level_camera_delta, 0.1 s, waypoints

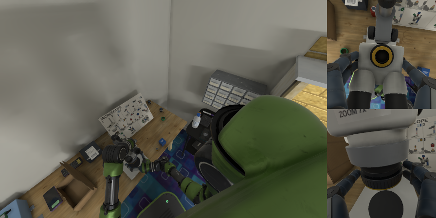R -223 826 293, -89 0 46, 46 1 89, 88, tips 0 -53 145, 12 52 146, -12 52 146. L -226 695 296, -28 93 23, 63 0 78, 86, tips 0 50 145, 12 -53 147, -12 -53 147. Base. Camera 1707, 0 73 68, 100 0 0

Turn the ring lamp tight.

R499497498500534500501t500500500m500500500 L500499500500500500485t500476498i500520500m500519500 B500500500
